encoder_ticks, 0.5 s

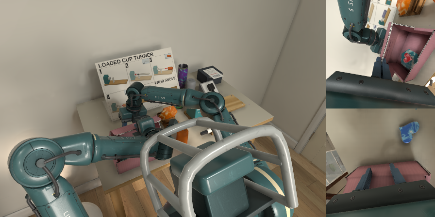R joints 112 7 -113 57 -53 78 43, 565 -4 67, 1 20 -98, 2 -98 -20, 51. L joints 146 12 -108 123 73 -79 25, 430 3 211, 90 2 -43, -43 -1 -90, 2. Torso joints 247. Base. Camera -99 174 756, 68 -35 -64, -45 -89 0
3325,2123,760,2701,1449,2930,2536,51,3710,2182,818,3447,2874,1149,2328,2,247,0,0,2048

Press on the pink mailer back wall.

3322,2120,761,2694,1451,2935,2530,51,3688,2069,732,3532,2680,1035,2559,17,246,0,0,2048
